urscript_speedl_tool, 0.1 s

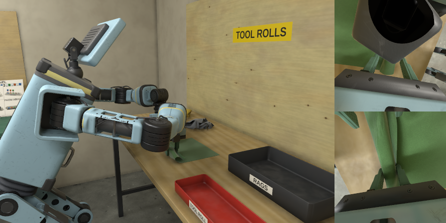R 9 482 1173, -7 98 18, 92 -1 38, 34. L -30 442 1272, 8 98 -20, -93 0 -38, 58. Base. Camera 501, -1 24 97, 100 2 0

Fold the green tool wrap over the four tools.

speedl(in_tool([0.000, 0.000, 0.000, 0.00, 0.00, 0.00]), a=5) # right
rq_move(184) # right
speedl(in_tool([-0.007, 0.005, 0.031, 0.01, -0.04, 0.00]), a=5) # left
rq_move(130) # left
set_base([0.000, 0.000, 0.00])
